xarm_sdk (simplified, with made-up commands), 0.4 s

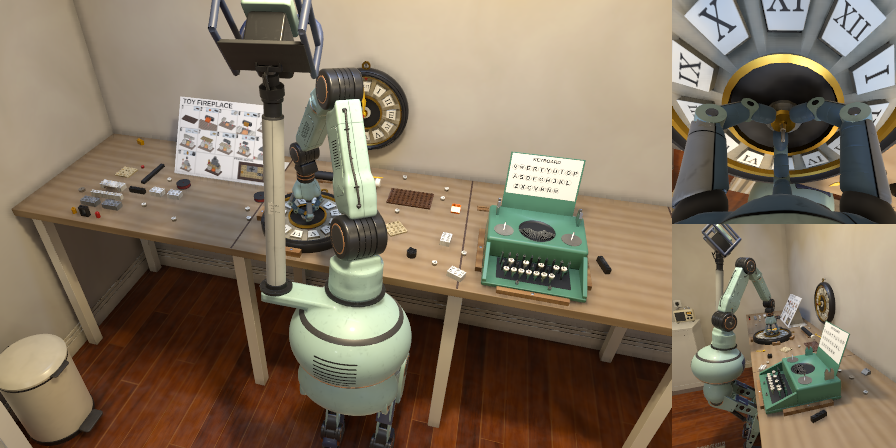R 286 256 815, 1 1 -100, -2 -100 -1, 20, tips 0 -18 131, 16 6 130, -18 5 131. Base. Camera -1063 -244 1858, 77 23 -60, 27 -96 -2
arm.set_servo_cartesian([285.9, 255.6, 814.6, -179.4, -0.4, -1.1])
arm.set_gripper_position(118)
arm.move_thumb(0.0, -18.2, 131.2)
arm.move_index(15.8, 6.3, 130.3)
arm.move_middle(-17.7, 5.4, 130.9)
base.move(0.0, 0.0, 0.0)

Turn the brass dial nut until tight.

arm.set_servo_cartesian([285.7, 255.5, 813.6, -179.4, -0.3, -15.3])
arm.set_gripper_position(28)
arm.move_thumb(0.0, -8.3, 125.5)
arm.move_index(1.9, 2.4, 121.7)
arm.move_middle(-4.1, -4.8, 120.1)
base.move(0.1, -0.1, 0.0)
